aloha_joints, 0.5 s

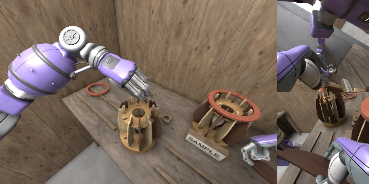R joints -11 75 21 88 120 -101 -40, 223 -415 149, -71 27 -65, 55 79 -27, 34, tips 15 14 111, 15 80 113, 6 45 63, -10 43 56. L joints 88 35 -52 103 131 -76 -80, 380 -19 352, 1 -60 -80, 72 56 -41, 20, tips 15 -29 125, 24 -64 126, 6 -64 125, -10 -40 66. Torso joints 478. Base. Camera 147 -4 558, 77 -4 -64, -5 -100 0
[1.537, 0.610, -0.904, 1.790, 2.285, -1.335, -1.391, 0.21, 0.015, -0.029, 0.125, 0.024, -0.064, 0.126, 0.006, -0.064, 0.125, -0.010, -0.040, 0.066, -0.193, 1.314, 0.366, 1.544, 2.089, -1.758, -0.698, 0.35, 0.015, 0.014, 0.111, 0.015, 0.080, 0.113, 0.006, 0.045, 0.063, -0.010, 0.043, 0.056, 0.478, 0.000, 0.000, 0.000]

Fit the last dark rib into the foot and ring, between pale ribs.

[1.415, 0.485, -0.810, 1.911, 2.308, -1.379, -1.774, 0.21, 0.015, -0.029, 0.125, 0.024, -0.065, 0.126, 0.006, -0.065, 0.126, -0.010, -0.040, 0.066, -0.160, 1.407, 0.280, 1.765, 2.304, -1.663, -0.327, 0.19, 0.016, 0.030, 0.108, 0.018, 0.064, 0.109, 0.006, 0.045, 0.063, -0.010, 0.043, 0.056, 0.478, 0.000, 0.000, 0.000]
